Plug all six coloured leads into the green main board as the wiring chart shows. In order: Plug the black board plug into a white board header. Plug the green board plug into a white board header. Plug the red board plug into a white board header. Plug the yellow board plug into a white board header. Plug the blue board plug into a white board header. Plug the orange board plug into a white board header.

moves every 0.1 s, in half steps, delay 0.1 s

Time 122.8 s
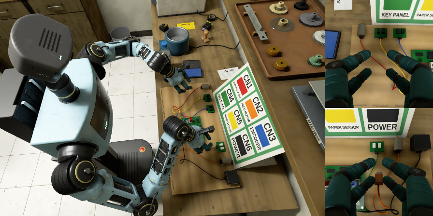C560 R532688317553585506511500401010t519487631i519513631m481514631r481486631e472687261 L517684387557582506511500401026t519521631i519479631m481479631r481521631e447668442

R485502564495500549500r500507497e583408526
R486508560497502550500m500493497e566416535
R489514559497502550500r500508497e549432546
R490520557497502550500m500492497e536444556 L498498499
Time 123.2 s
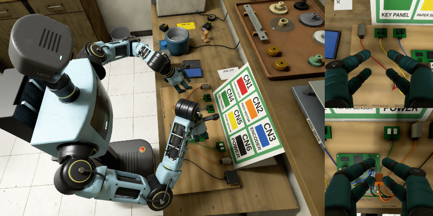C560 R530688328528596502511499401010t519487631i519513631m481514632r481486631e485674267 L517684387557582506511500401026t519521631i519479631m481479631r481521631e447668442

R493528555497500550500e527452562
R495536549497500550500e520456562
R498544544498500548500e517456563
R501550536498500548500e512454562
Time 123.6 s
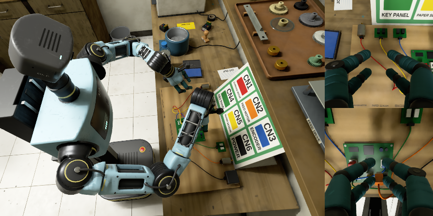C560 R528693337500600499511499401010t519487631i519513631m481514631r481486631e490665277 L517683387557582506511500401026t519521631i519479631m481479631r481521631e447668442

R504554527498502541500m500491497r500508497e508458558
R505554518e504472543
R506544509501502513500
R503528502
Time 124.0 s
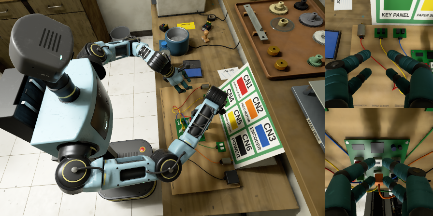C560 R528701342476597497511499401010t519487631i519513631m481514631r481486631e492658286 L517684387557582506511500401026t519521631i519479631m481479631r481521631e447668442

R501514498502500501500m500491497r500509497
hold
hold
Rm500490497
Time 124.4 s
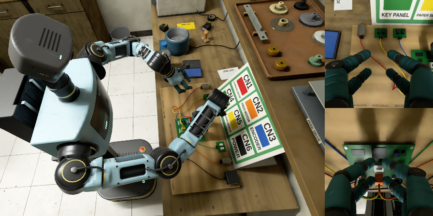C560 R529704343474596497511500401010t519487631i519513631m481514631r481486631e491658288 L517683387557582506511500401026t519521631i519479631m481479631r481521631e447668442

hold
R499504497503504499500
R499510497503506499500m500490496
R499512497504506500500
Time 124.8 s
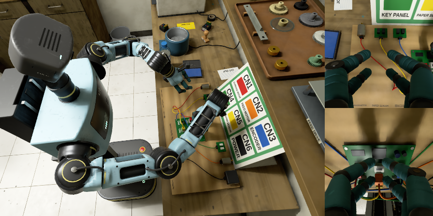C560 R529705343474597497511500401010t519487631i519513631m481514632r481486631e491658287 L517684387557582506511500401026t519521631i519479631m481479631r481521631e447668442

R499512497503504499500
R499510497501502498500
R499508497502502494500r500510496
R497508498501500487500m500490496
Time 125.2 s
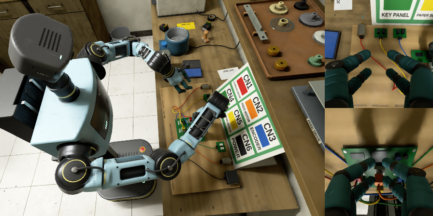C560 R529707343474597500508502400010t519487631i519513631m481513631r481486631e491660287 L517683387557582506511500401026t519521631i519479631m481479631r481521631e447668442

R497508498502500478500
R495508497503500473500
R495508497502500471500
R494508498504500472500m500489496
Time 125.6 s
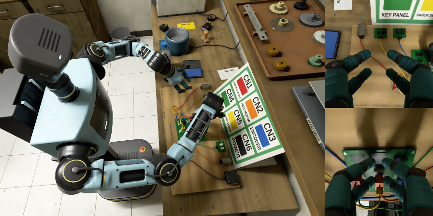C560 R529707343483599501508502400010t519487631i519513631m481514631r481487631e491662283 L517683387557582506511500401026t519521631i519479631m481479631r481521631e447668442

R494506498502500475500
R494508498503500481500
R496510500m500488496r500509497
R498512499502500494500
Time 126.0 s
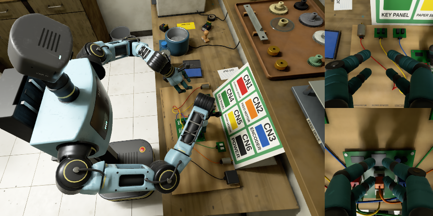C560 R529708342498600502508502400010t519487631i519513631m481514631r481487631e490665278 L517683387557582506511500401026t519521631i519479631m481479631r481521631e447668442

hold
hold
hold
R497502498
R498498499r500510498
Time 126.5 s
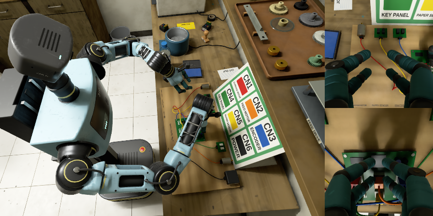C560 R529709342500600502508502400010t519487631i519513631m481514631r481486631e489666277 L517683387557582506511500401026t519521631i519479631m481479631r481521631e447668442

R498494499
R498494499t500494500i500506500m500494497r500505498
R498494499t500492500i500508500m500497497r500502497
Rm500498497r500501497
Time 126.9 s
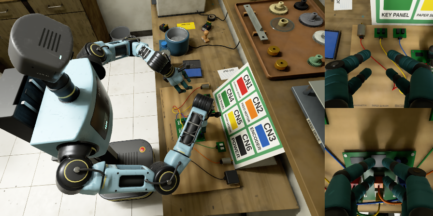C560 R529708342500600502508502400011t519486631i519514631m481514631r481486632e490666277 L517684387557582506511500401026t519521631i519479631m481479631r481521631e447668442

Rm500499497r500500497
Rt500499500m500500498r500499498
Rm500501499r500498499
R497498498m500502500r500498500
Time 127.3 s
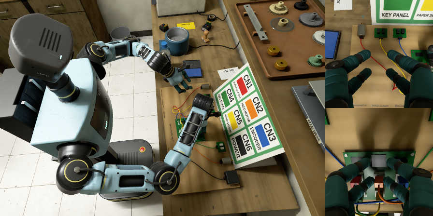C560 R529708343500600503508503400025t519479631i519520631m481515629r481485630e490666276 L517683387557582506511500401026t519521631i519479631m481479631r481521631e447668442

Rm500503501r500497502
R497498498m500504501r500496502
Rm500504502
hold
Rm500503502
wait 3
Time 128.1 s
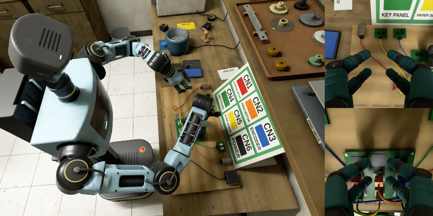C560 R529708343500600502508502400025t519479631i519521631m481521632r481480631e490666276 L517683387557582506511500401026t519521631i519479631m481479631r481521631e447668442

Rm500501500
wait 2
R499480497
R499458497498500499500t500495500i500505500m500506500r500494500
R499430497t500483500i500517500m500520499r500482500e516468505
R498410499498498499500t500480500i500520500m500520500r500480500e520456510
R500398500497498501500e521444511
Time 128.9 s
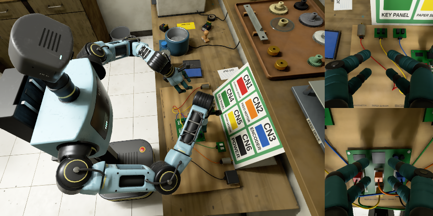C560 R529704342500600502508502400029t519477631i519523631m481523632r481477631e491664277 L517683387557582506511500401026t519521631i519479631m481479631r481521631e447668442

R503394499497498501500m500507500e524430511
R503408499497498501500e523428508
R503426499e519434503
R501452498e512454500
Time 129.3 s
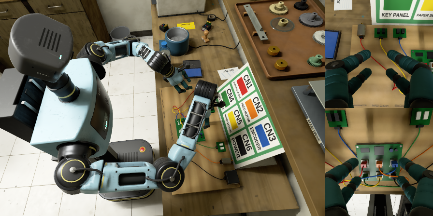C560 R529687343500600501509501400065t519459631i519540631m481541631r481460631e494654278 L517684387557582506511500401026t519521631i519479631m481479631r481521631e447668442

hold
hold
hold
hold
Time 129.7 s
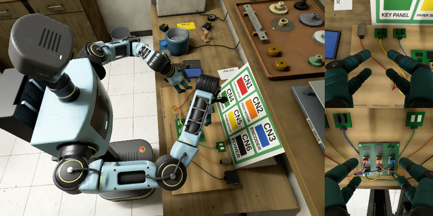C560 R530681343500600500510500400066t519459631i519541631m481541631r481459631e496649278 L517683387557582506511500401026t519521631i519479631m481479631r481521631e447668442

hold
hold
hold
hold
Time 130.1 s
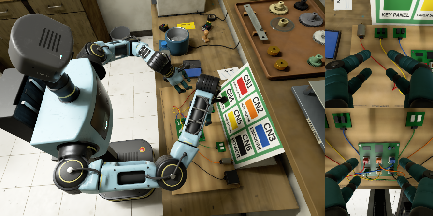C560 R530681343500600500510500400066t519459631i519541631m481541631r481459631e496648278 L517683387557582506511500401026t519521631i519479631m481479631r481521631e447668442

hold
hold
hold
hold
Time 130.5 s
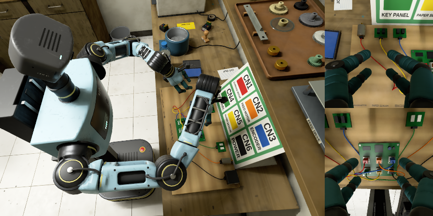C560 R530681343500600500510500400066t519459631i519541631m481541631r481459631e496648278 L517683387557582506511500401026t519521631i519479631m481479631r481521631e447668442

done
